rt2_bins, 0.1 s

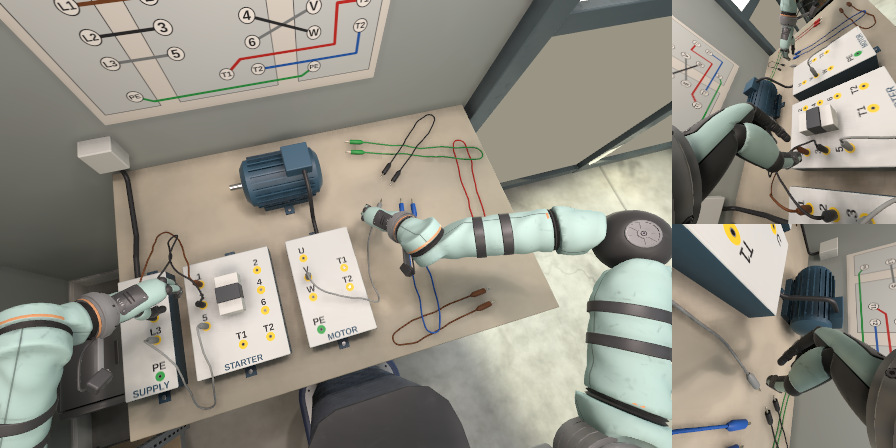R 558 -123 71, 40 -33 -85, 62 78 -1, 10, tips 13 23 104, 13 55 105, 5 37 62. L 459 320 178, 0 0 -100, -54 84 0, 10, tips 13 -23 104, 13 -55 106, 6 -37 62. Base. Camera 331 86 781, 30 -14 -94, -27 -96 6

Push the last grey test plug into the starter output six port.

0 132 125 120 125 124 132 223 128 128 128 128 128 128 128 128 128 128 128 128 128 128 128 223 128 128 128 128 128 128 128 128 128 128 128 128
